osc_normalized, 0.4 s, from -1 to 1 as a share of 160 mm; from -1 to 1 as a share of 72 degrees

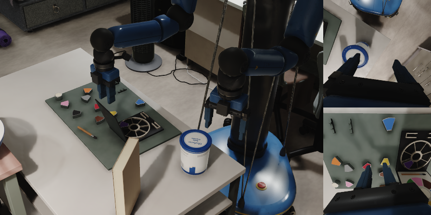R 433 -363 76, 0 0 -100, 21 98 1, 33. L 488 95 168, 0 0 -100, 0 100 0, 94. Base. Camera 1441 425 1004, -69 -39 -61, -50 87 1

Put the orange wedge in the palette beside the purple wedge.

[-0.275, -0.576, -0.025, 0.005, 0.000, -0.479, 0.30, 0.000, 0.000, 0.000, 0.000, 0.000, 0.000, -1.00, 0.000, 0.000, 0.000]
